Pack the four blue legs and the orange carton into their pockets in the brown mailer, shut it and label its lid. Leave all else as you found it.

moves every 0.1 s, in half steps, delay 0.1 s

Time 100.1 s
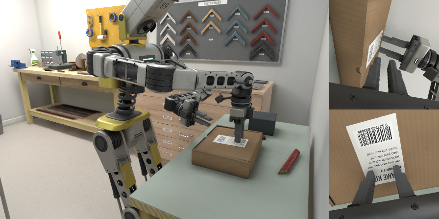C517 R564593445504600498550500586034e495531419 L548584471570517430516402491014e554572566

R478514513e488506488 L551488561500500500540
R492518507e496508498 L554488559500500500540
R498516501 L556484555500500500540
R500510500500498500500 L559480548
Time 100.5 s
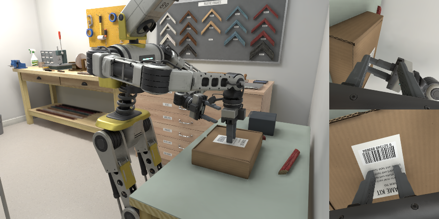C517 R561596447504600499550499586034e494532418 L559581484569517430516402491054e557562584

L564480543e505444567
R497500499 L566482540e501444560
R494488501 L561484536e494452552
R475484513 L547486528e493464539
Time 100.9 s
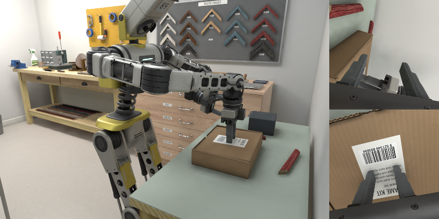C517 R561595447503600498550500587034e494532417 L573577493569518430516402491060e557550598

R454488528 L529490517
R457502526 L514496508
R477512512 L505498504
R491518505
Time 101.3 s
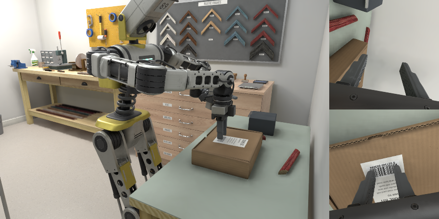C517 R553594451504600498550499587034e490532414 L577576496569517430516402491060e557547601

R499516503
R500510500
R500510500
hold
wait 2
